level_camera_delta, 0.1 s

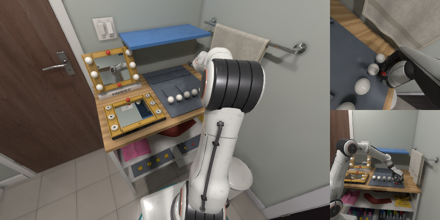R 285 551 693, -1 100 -1, 86 1 51, 17, tips 22 48 177, 34 86 178, 9 87 178, -14 58 84, -30 58 76. Base. Head -20 45. Camera 584, 0 71 71, 100 0 0

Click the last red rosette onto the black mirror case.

R497490493500496500485t499502499i500500499m500498499r499501501l500499502 B500500500 E500500
